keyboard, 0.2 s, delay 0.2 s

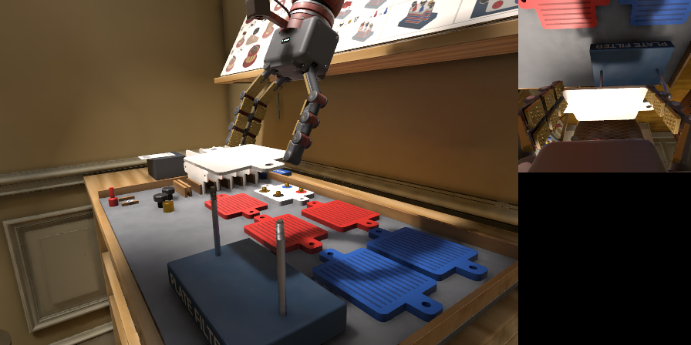R 1 70 428, -38 89 -23, 53 1 -85, 119. Camera 252, -1 23 97, 100 4 0

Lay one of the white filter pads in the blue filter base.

> d7 f13 s13 j1 x4
